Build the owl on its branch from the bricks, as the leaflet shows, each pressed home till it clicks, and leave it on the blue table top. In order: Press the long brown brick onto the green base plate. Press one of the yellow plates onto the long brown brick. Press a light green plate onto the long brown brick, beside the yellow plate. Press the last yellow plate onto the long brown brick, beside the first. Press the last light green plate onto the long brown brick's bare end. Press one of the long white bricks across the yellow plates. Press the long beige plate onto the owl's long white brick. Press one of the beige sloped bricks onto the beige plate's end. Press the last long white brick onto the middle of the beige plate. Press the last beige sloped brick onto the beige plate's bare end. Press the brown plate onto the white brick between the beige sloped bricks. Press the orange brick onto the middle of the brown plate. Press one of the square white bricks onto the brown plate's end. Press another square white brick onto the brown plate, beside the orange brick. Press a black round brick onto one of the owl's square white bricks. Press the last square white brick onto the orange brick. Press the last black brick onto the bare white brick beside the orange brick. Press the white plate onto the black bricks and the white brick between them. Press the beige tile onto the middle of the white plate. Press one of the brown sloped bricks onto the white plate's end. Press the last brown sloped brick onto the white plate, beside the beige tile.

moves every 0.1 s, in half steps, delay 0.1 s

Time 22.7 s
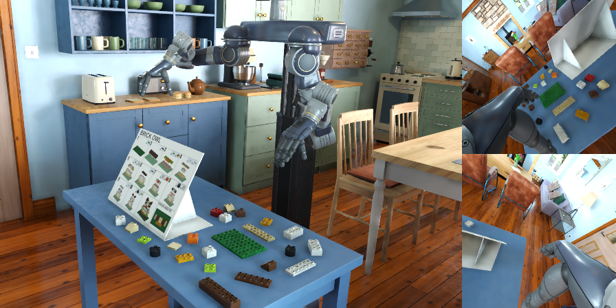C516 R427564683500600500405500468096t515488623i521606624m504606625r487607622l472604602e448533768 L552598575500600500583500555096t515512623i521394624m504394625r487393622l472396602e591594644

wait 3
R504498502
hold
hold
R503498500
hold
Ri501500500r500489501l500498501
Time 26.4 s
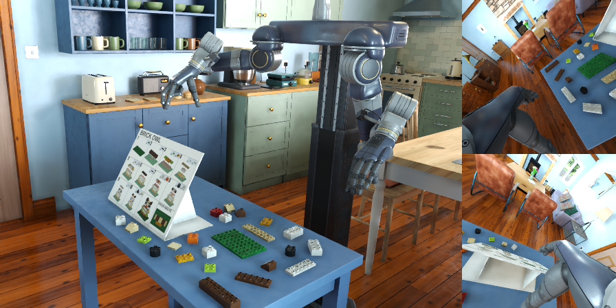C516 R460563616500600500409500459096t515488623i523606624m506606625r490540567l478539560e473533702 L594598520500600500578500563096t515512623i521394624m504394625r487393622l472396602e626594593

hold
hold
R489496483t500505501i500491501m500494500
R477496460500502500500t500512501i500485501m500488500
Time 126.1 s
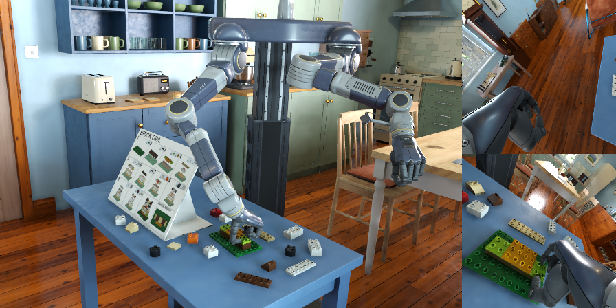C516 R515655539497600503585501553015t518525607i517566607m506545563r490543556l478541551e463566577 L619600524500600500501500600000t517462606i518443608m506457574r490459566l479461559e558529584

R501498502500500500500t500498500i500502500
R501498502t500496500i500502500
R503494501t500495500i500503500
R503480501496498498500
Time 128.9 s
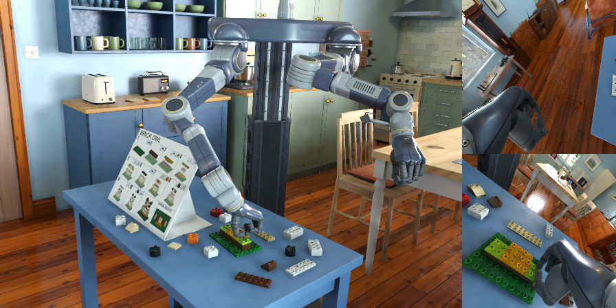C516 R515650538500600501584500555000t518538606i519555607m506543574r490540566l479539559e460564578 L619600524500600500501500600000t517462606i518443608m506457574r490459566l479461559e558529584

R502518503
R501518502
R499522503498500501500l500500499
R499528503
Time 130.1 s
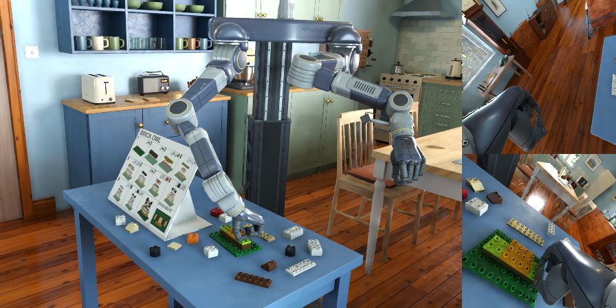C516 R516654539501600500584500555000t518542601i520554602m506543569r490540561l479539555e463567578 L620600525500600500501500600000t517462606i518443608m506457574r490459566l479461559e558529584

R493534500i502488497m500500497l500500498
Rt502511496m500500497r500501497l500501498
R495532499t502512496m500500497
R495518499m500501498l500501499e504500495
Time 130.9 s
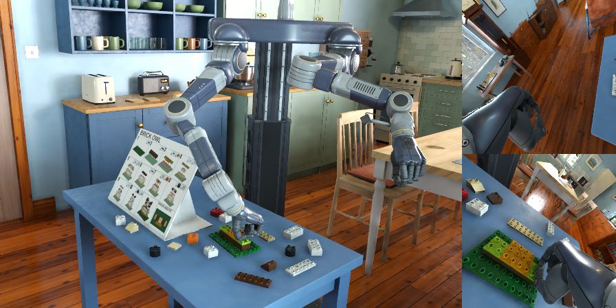C516 R516653538500600500584500555000t517542604i519553605m507544563r490542557l478541551e461565578 L620600524500600500501500600000t517462606i518443608m506457574r490459566l479461559e558529584

Ri499504502
hold
Rl500500502
Rr500500501
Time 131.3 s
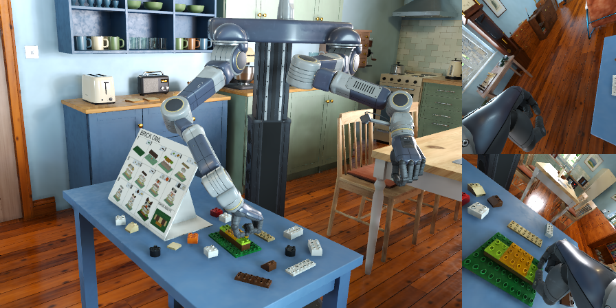C516 R515650538500600500584500555000t517539606i519556608m507543574r490540565l479539559e460564578 L619600524500600500501500600000t517462606i518443608m506457574r490459566l479461559e558529584

L501500502
Lt500506507i499493508m499500507
Lt500521516i498478516m498492527
Lt499537517i503461515m499466545
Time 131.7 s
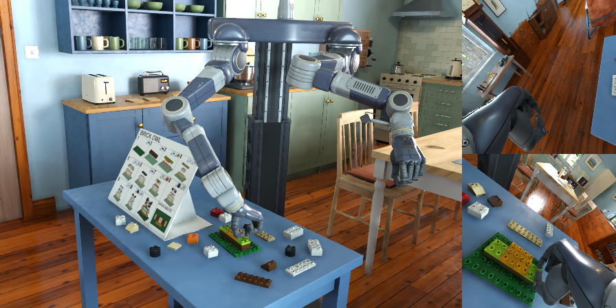C516 R515650538500600500584500555000t517538606i519556608m507543574r490540566l479539559e460564578 L619600524500600500501500600000t517464608i518442611m506457576r490459566l479461559e558529584

Lt500537509i505462506m500442539
Lt499528501i505479500m501455521
Lt498515498i504491498m502474503
Li502496499m501488499
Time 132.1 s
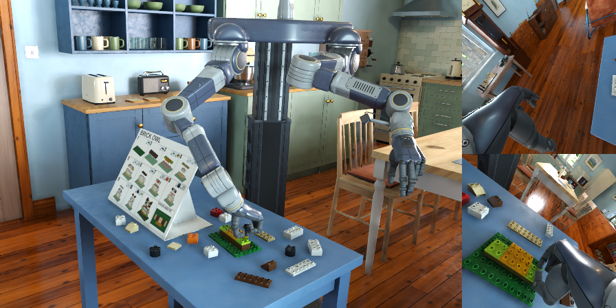C516 R515650538500600500584500555000t517538606i519556608m507543574r490540566l479539559e460564578 L619600524500600500501500600090t517506625i522398625m505406626r490459566l479461559e558529584

Lm501492499
R501494502500502500500
R502480503500506500500
R500466504500512500500
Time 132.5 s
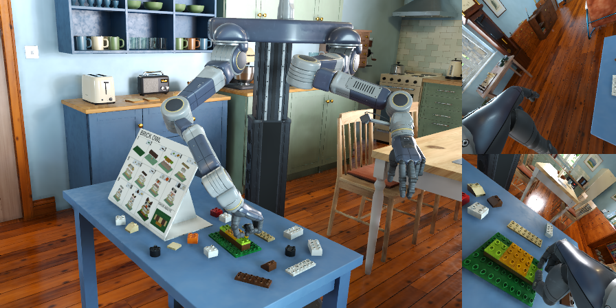C516 R515650538500600500584500554000t517538606i519556608m507543574r490540566l479539559e460564578 L619600524500600500501500600096t515513623i524394624m506394625r490459566l479461559e558529584

R499456505500520500500
R500450507500528500500
R501448509500532500500e457482530
R500448512500534500500e458478531
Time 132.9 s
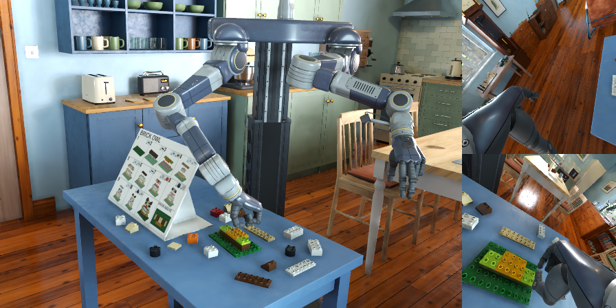C516 R515641539500600500591500542000t517538606i519556608m507543574r490540566l479539559e453562583 L619600524500600500501500600096t515513623i524394624m506393625r490459566l479461559e558529584

R500448516500536500500e458480536
R499448519500536500500e461480536
R500448521500534500500
R499448522500534500500
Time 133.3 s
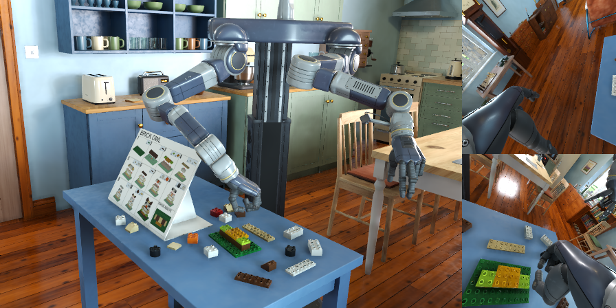C516 R515630542500600500599500516000t517538606i519556608m507543574r490540566l479539559e443557591 L619600524500600500501500600096t515513623i524394624m506393625r490459566l479461559e558529584

R498450524500534500500
R499450526500534500500
R498450529500534500500e472468535
R498452529500534500500e473464534
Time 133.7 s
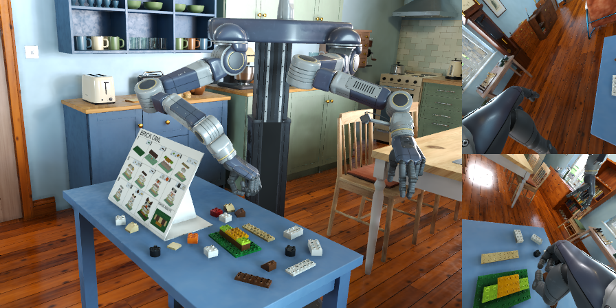C516 R514619547500600500599500490000t517538606i519556608m507543574r490540566l479539559e436552600 L619600524500600500501500600096t515513623i524394624m506393625r490459566l479461559e558529584

R498454529500534500500
R497454532500534500500
R498454533500534500500
R498458533502534499500
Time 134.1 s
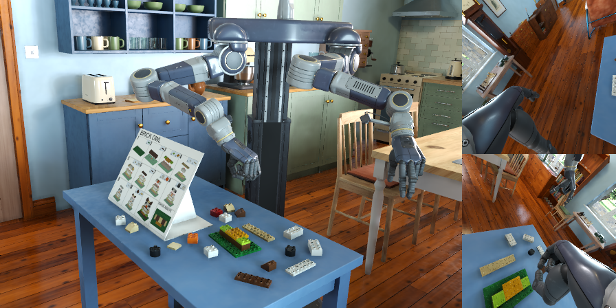C516 R513609553500600500593500465000t517538606i519556608m507543574r490540566l479539559e430545609 L619600524500600500501500600096t515513623i524394624m506393625r490459566l479461559e558529584

R499464531502530499500
R499472526500524500500
R499482519500516500500
R501492513500510500500e498494508
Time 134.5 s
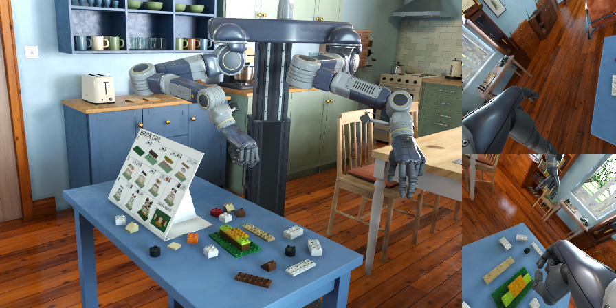C516 R513601559500600500583500445000t517538606i519556608m507543574r490540566l479539559e427542617 L619600524500600500501500600096t515513623i524394624m506393625r490459566l479461559e558529584

R502496508e498494501
hold
hold
hold
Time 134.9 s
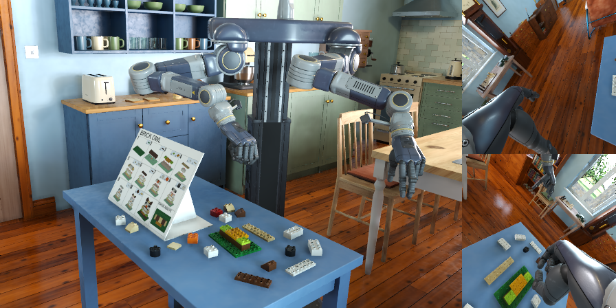C516 R513600560500600500581500441000t517538606i519556608m507543574r490540566l479539559e427541619 L619600524500600500501500600096t515513623i524394624m506393625r490459566l479461559e558529584

hold
hold
R500502504
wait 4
B500501497
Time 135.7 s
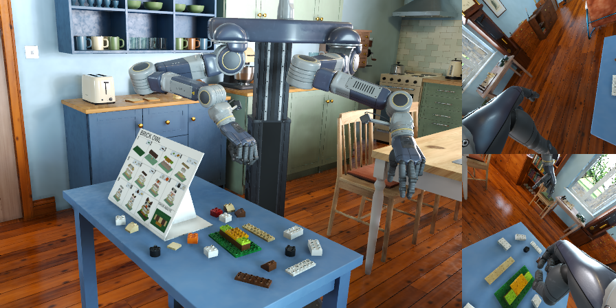C516 R512600561500600500581500441000t517538606i519556608m507543574r490540566l479539559e427541619 L619600524500600500501500600096t515513623i524394624m506393625r490459566l479461559e558529584

B499505491
B499510482
L505498504 B498515472
B497520463
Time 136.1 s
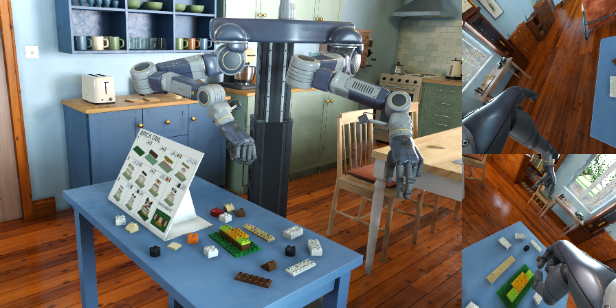C516 R511600563500600500578500438000t517538606i519556608m507543574r490540566l479539559e428541623 L617600522500600500505500600096t515513623i524394624m506393625r490459566l479461559e558529584

B497525455
B497529447
B497532441
B497535435
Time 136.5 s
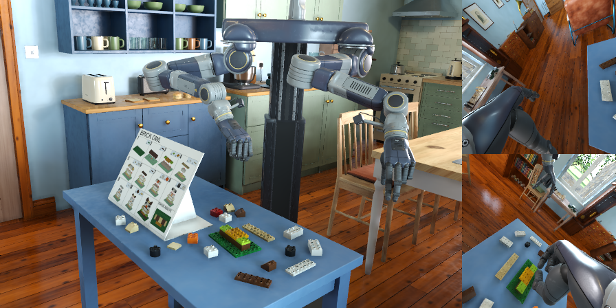C516 R510600572500600500568500427000t517538606i519556608m507543574r490540566l479539559e435541642 L608599517500600500520500598096t515513623i524394624m506393625r490459566l479461559e559529586

B497538430
B496541425
B496542422
B496543421
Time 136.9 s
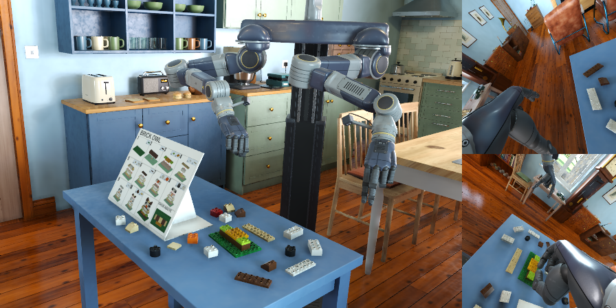C516 R509600586500600500551500414000t517538606i519556608m507543574r490540566l479539559e451541670 L593600510500600500541500591096t515513623i524394624m506393625r490459566l479461559e560529589

B497544420
B497544420
B497543421
B496541424
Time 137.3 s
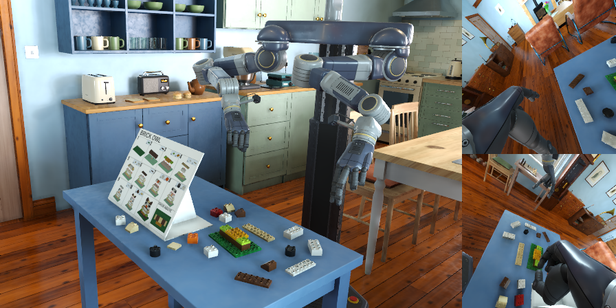C516 R513600601500600500528500404000t517538606i519556608m507543574r490540566l479539559e477541697 L575600507500600500562500579096t515513623i524394624m506393625r490459566l479461559e563529591

B496539428
B497537432
B497534437
B497530444
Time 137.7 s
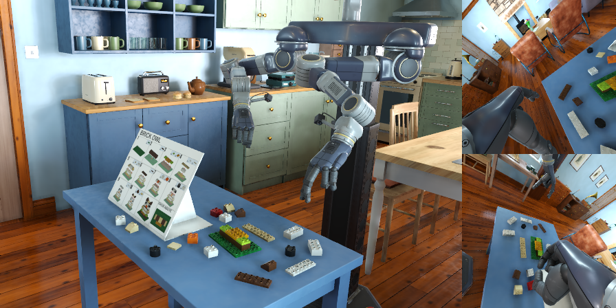C516 R518600614500600500507500400000t517538606i519556608m507543574r490540566l479539559e505541715 L559599508500600500577500563096t515513623i524394624m506393625r490459566l479461559e565529593

B497526452
B497522459
B498517467
B499512477
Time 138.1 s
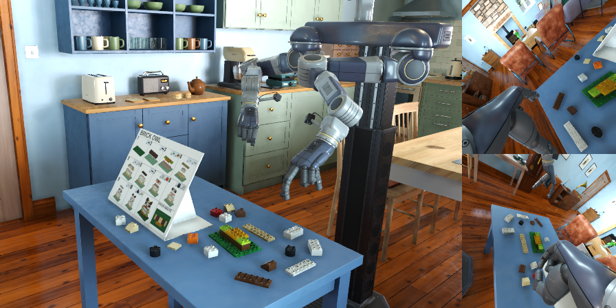C516 R524600621500600500493500400000t517538606i519556608m507543574r490540566l479539559e526541724 L549600511500600500586500552096t515513623i524394624m506393625r490459566l479461559e567529594

B499508486
hold
hold
hold
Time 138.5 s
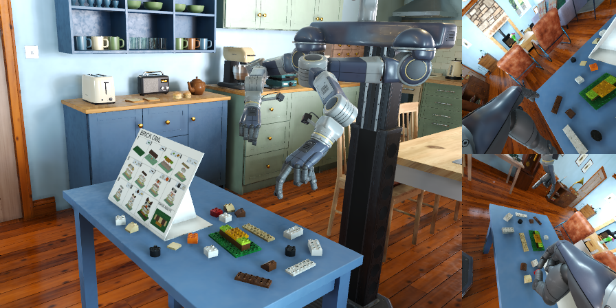C516 R525600622500600500489500401000t517538606i519556608m507543574r490540566l479539559e533541726 L547600511500600500587500549096t515513623i524394624m506393625r490459566l479461559e568529595

hold
hold
hold
hold
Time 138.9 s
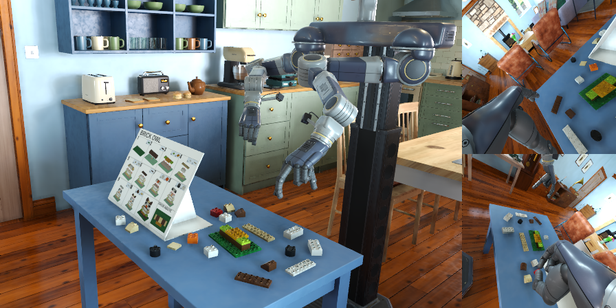C516 R525600623500600500489500401000t517538606i519556608m507543574r490540566l479539559e533541726 L547600512500600500587500549096t515513623i524394624m506393625r490459566l479461559e568529595

E503500
E521500
E552500
E585500
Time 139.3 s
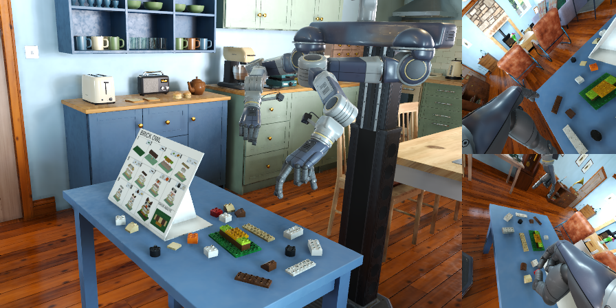C516 R525600623500600500489500401000t517538606i519556608m507543574r490540566l479539559e533541726 L547600512500600500587500549096t515513623i524394624m506393625r490459566l479461559e568529595

E607500
E612500
E598500
E567500
